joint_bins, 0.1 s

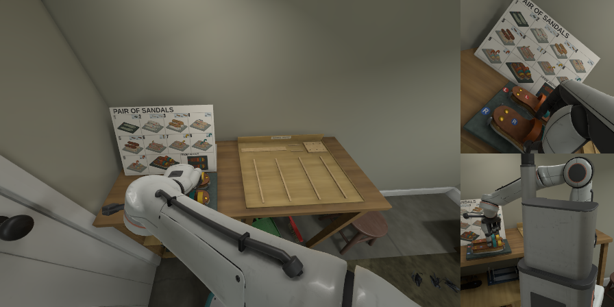R joints -99 -4 119 -60 55 65, 86 527 878, 5 6 -100, 69 72 8, 29, tips 21 31 177, 21 102 178, 9 61 99, -14 58 87, -31 57 79. Torso joints 318. Base. Head 43 46. Camera -2 213 1386, 51 47 -72, 68 -73 0

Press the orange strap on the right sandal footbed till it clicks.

129 128 125 132 131 121 56 128 128 128 128 128 128 128 128 128 128 128 129 128 128 128 128 128 128 128 128 128
